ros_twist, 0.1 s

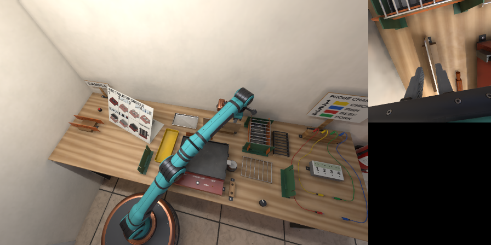R 874 -472 1022, 0 0 -100, -99 -11 0, 24. Base. Camera 240 -417 1957, 46 24 -86, 35 -94 -7

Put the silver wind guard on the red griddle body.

twist: {linear: {x: -0.024, y: 0.150, z: -0.096}, angular: {x: 0.00, y: 0.00, z: 0.00}}
gripper: {position: 0.024}
cmd_vel: {linear: {x: 0.000, y: 0.000}, angular: {z: 0.00}}
